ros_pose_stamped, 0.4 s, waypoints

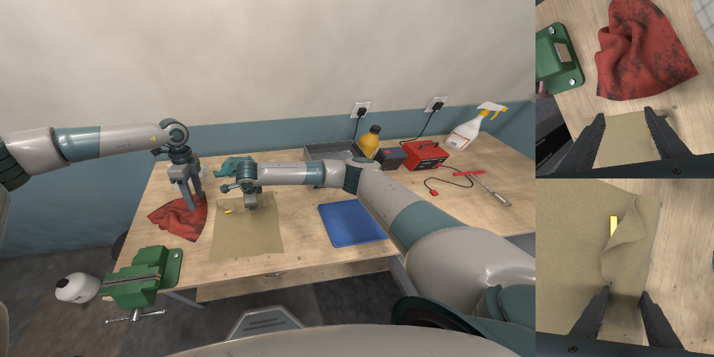R 588 -2 924, 26 0 -97, 97 0 26, 49. L 551 201 1030, -26 0 -97, 95 -17 -26, 65. Base. Head -8 48. Camera 135 -9 1581, 66 -9 -75, -14 -99 0
right_pose: {position: {x: 0.5883, y: -0.0017, z: 0.9242}, orientation: {x: 0.701, y: 0.701, z: 0.092, w: 0.094}}
right_gripper: {position: 0.0489}
left_pose: {position: {x: 0.5510, y: 0.2007, z: 1.0304}, orientation: {x: -0.757, y: -0.641, z: 0.100, w: 0.084}}
left_gripper: {position: 0.0646}
base: {forward: 0.0000, left: 0.0000, turn_left: 0.000}
head: {pan: -0.140, tilt: 0.839}

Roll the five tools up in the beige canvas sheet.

right_pose: {position: {x: 0.5828, y: -0.0023, z: 0.9340}, orientation: {x: 0.682, y: 0.682, z: 0.187, w: 0.189}}
right_gripper: {position: 0.0436}
left_pose: {position: {x: 0.6085, y: 0.1716, z: 1.0292}, orientation: {x: -0.696, y: -0.684, z: 0.156, w: 0.152}}
base: {forward: 0.0001, left: 0.0000, turn_left: 0.000}
head: {pan: -0.137, tilt: 0.839}
